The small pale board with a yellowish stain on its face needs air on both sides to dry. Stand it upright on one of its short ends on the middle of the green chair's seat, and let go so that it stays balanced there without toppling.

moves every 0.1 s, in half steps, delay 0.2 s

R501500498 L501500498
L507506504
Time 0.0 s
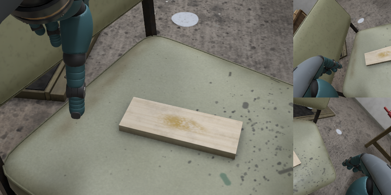C544 R577577357500600500490500599096t515488623i521606624m504606625r487607622l472604602e632559301 L481573335500600500510500401096t515512623i521394624m504394625r487393622l472396602e446560268

L512514515500502500500
L524532529500504500500
L537552547500506500500
L548564559500510500500
L550568563502510501500
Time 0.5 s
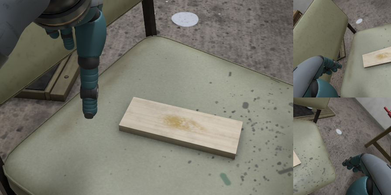C544 R577577357500600500490500599096t515488623i521606624m504606625r487607622l472604602e632559301 L485578340500600500508500400096t515512623i521394624m504394625r487393622l472396602e447561270

L548570562502510501500
L549572562503510499500
L547574563503512499500
L546574562502512501500
L545576560502512501500
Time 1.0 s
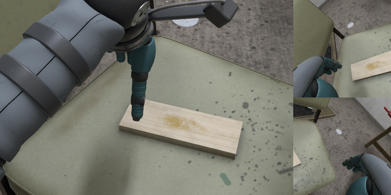C544 R577577357500600500490500599096t515488623i521606624m504606625r487607622l472604602e632559301 L498598358500600500498500400096t515512623i521394624m504394625r487393622l472396602e457569282

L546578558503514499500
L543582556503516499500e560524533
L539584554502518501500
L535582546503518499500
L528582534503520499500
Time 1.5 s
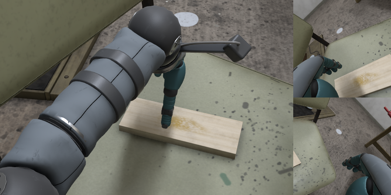C544 R577577357500600500490500599096t515488623i521606624m504606625r487607622l472604602e632559301 L512623377500600499482499402096t515512623i521394624m504394625r487393622l472396602e476578294

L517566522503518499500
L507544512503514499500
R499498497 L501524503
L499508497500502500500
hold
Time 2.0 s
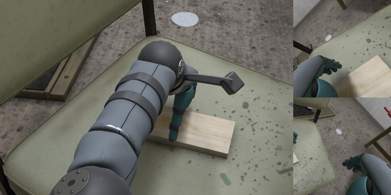C544 R577577357500600500490500599096t515488623i521606624m504606625r487607622l472604602e632559301 L516639383500600500469500405096t515512623i521394624m504394625r487393622l472396602e488584296

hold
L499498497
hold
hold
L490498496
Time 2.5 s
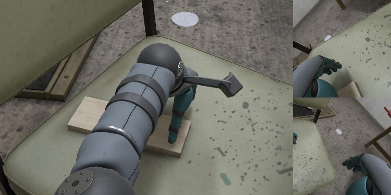C544 R577577357500600500490500599096t515488623i521606624m504606625r487607622l472604602e632559301 L516639383500600500468500405096t515512623i521394624m504394625r487393622l472396602e488584297

L478496498
L462496497
L450496497
L446498496
L450498497
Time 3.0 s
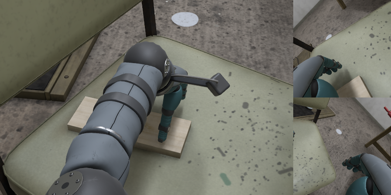C544 R577577357500600500490500599096t515488623i521606624m504606625r487607622l472604602e632559301 L510639383500600500468500405096t515512623i521394624m504394625r487393622l472396602e486583296

L456500495
L462504497
L474514496
L489520495
L498524496
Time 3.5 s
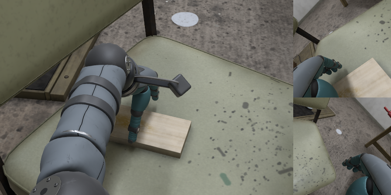C544 R577577357500600500490500599096t515488623i521606624m504606625r487607622l472604602e632559301 L497640383500600500469500405096t515512623i521394624m504394625r487393622l472396602e483583295

L499522497
L500518496
L500512496
hold
hold
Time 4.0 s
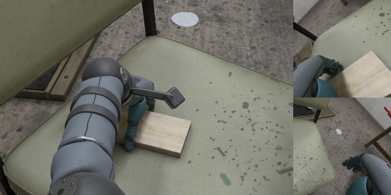C544 R577577357500600500490500599096t515488623i521606624m504606625r487607622l472604602e632558301 L496646383500600501469501405096t515512623i521394624m504395625r487393622l472396602e487584296

hold
Lt500497501i500502501m500503500r500503500l500502501
Lt500492501i500508501m500509500r500508500l500506503
Lt500491501i500511501m500513500r500512500l500508504
Lt500502499i500513500m500513500r500512500
Lt500490502i500504501m500503501r500506500l500504502
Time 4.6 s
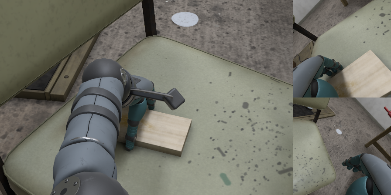C544 R577577357500600500490500599096t515488623i521606624m504606625r487607622l472604602e632559301 L496646383500600501469501405091t515507624i521402626m504399625r488401622l472401605e487584296

Lt501469501i500512501m500507501r500504500l501504502
Lt502449495i499521500m500511500r500502500
Lt503449492i499527499m500515499r500508500
Lt502452492i499528499r500509500
Li500529498l500501500
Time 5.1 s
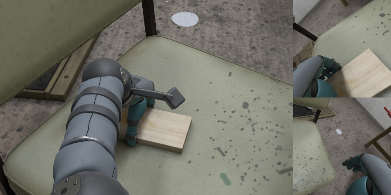C544 R577577357500600500490500599096t515488623i521606624m504606625r487607622l472604602e632559301 L496645383500600501468501405078t515499625i521406626m504405625r487406621l473407608e487584296

Lr501510501
Li500529499
hold
L500502493
L500492493498498499500
L500478493497496493500
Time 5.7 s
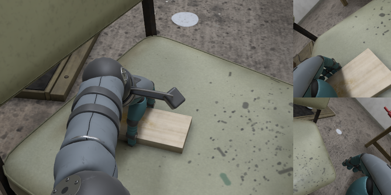C544 R577577357500600500490500599096t515488623i521606624m504606625r487607622l472604602e632559301 L496646383500600501468501405078t516499625i521406626m504406625r488406622l473408608e487584296

L500460496495490485500
L502448497495484478500
L503444495494480472500
L503448495493480470500
L507452497496480469500
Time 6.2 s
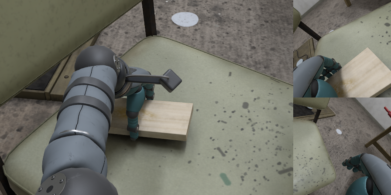C544 R577577357500600500490500599096t515488623i521606624m504606625r487607622l472604602e632558301 L497639383510599498475500403078t516499625i521406626m504406625r488407622l473408608e484582296

L508456495498480470500
L510460495498480470500t500453493r501508500e478498490
L510466495498482470500
L512468496500482469500
L513472494500480469500
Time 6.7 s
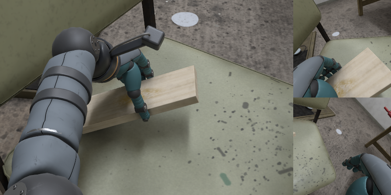C544 R577577357500600500490500599096t515488623i521606624m504606625r487607622l472604602e632558301 L500625383542591499497500400078t516499625i521406626m504406625r488406622l473408608e476582292

L513474494502480471500
L516478494504480472500
L516482494505480470500
L515486495505480470500
L516488494507482471500
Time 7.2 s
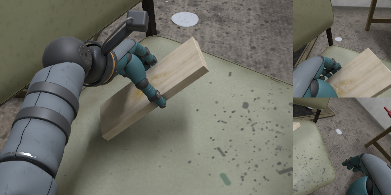C544 R577577357500600500490500599096t515488623i521606624m504606625r487607622l472604602e632558301 L505618382565575511516500401078t515499625i521406626m504406625r488406622l473408608e469588286

L518490495509482470500
L516494494509480470500
L516498494508480472500e495528478
L516500494511480471500e498528480
L516502494513480473500
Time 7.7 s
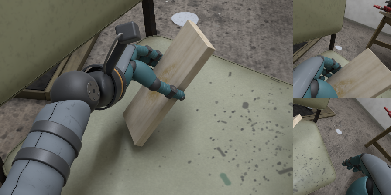C544 R577577357500600500490500599096t515488623i521606624m504606625r487607622l472604602e632558301 L509615382579554527532501405078t515499625i521406626m504406625r488406622l473408608e466595280

L513504494513482473500
L515506495513482473500
L515508495514480474500
L513510494516480475500
L509512494518482476500
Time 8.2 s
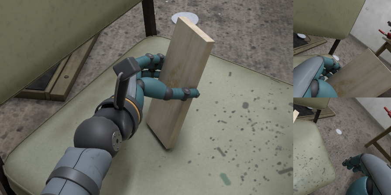C544 R577577357500600500490500599096t515488623i521606624m504606625r487607622l472604602e632558301 L514616382583525550551500414078t515499625i521406626m504406625r488406622l473408608e472609272

L507514493516482479500
L505516496511486483500
L505516496505492489500
Lr499510501
L504514498498500499500
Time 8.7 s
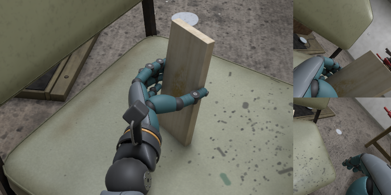C544 R577577357500600500490500599096t515488623i521606624m504606625r487607622l472604602e632558301 L515616382577502564564501423078t515499625i522406626m504406625r488406621l473407608e483618267

hold
hold
L504504498497502498500
L506494499500502496500
L507492500506500490500
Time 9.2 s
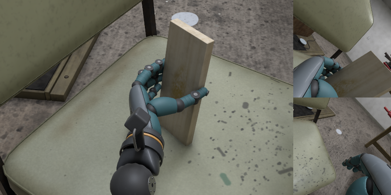C544 R577577357500600500490500599096t515488623i521606624m504606625r487607622l472604602e632559302 L515616382576499565565502424078t516499625i522406626m505406625r488406622l473407607e484618267

L506490499510500488500r501508500
L503490499508500491500
hold
hold
hold
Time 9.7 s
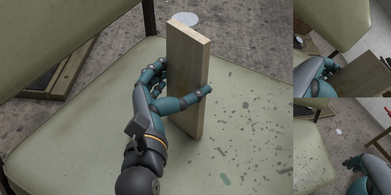C544 R577577357500600500490500599096t515488623i521606624m504606625r487607622l472604602e632559301 L516615382575490565565501424078t514499625i521406626m504406625r487406622l473408608e483617268

hold
hold
L500496496
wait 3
L501500498498500506500
L501504498495500508500
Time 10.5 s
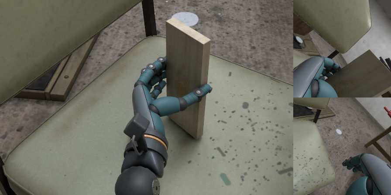C544 R577577357500600500490500599096t515488623i521606624m504606625r487607622l472604602e632558301 L516615382575490565565501424078t514499625i521406626m504406625r487406622l473408608e483618268

L501506498497500505500
L501504498
L498502499t503454493i499529499
L499504497
hold
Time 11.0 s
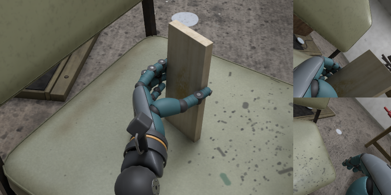C544 R577577357500600500490500599096t515488623i521606624m504606625r487607622l472604602e632558301 L516616382576494565565502424078t515499625i521406626m504406625r487406622l473408608e484618268

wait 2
Lt500476500i500515501m500507500r500504500
Lt499500500i499500500m500500501r500499500
Lt500501500i500499500m500499500l500499500
Lt500501500i500498500m500498500r500498500
Lt499500500i500498500m500498499r500498500l500499500
Lt499501500i500497500m500497500r500497500l500497499
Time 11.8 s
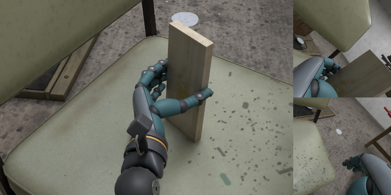C544 R577577357500600500490500599096t515488623i521606624m504606625r487607622l472604602e632559301 L516617382576494565565502424082t516502625i521405626m504405625r488405622l473407608e483618268

Lt499504500i500496500m500495500r500494500l500494497
Ll500492496
Li500498500l499494497
Lt500501500l499496498
L498498496t500505499i500495499m500495501r500495500l499495497
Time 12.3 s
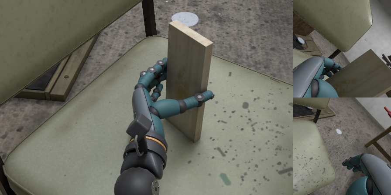C544 R577577357500600500490500599096t515488623i521606624m504606625r487607622l472604602e632559301 L516617382576495565565502424092t515507625i521400626m504399625r487399622l473402605e483618267

L492498490
L480498480t500504499i500496499m500495500r500496500
L467494470l499496498
L456490460r500499500
L449480453500500500500
